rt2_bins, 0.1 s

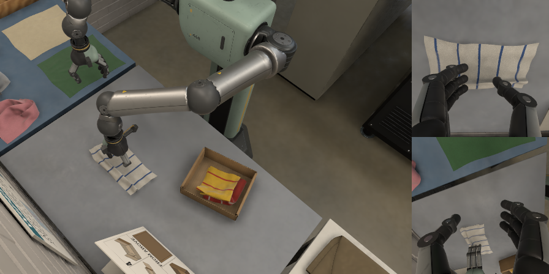R 464 -298 194, 0 0 -100, -94 33 0, 76, tips 0 -47 145, 23 46 146, 0 46 146, -23 45 147. L 602 -26 62, 0 0 -100, 17 99 0, 46, tips 0 32 145, 23 -31 147, 0 -31 146, -23 -31 146. Base. Camera 903 499 1202, -44 -26 -86, -62 78 8

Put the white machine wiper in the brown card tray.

0 128 128 128 128 128 128 103 128 128 128 128 128 128 128 128 128 128 128 128 128 128 128 128 128 129 161 128 128 128 128 128 128 128 128 128 128 128 128 128 128 128
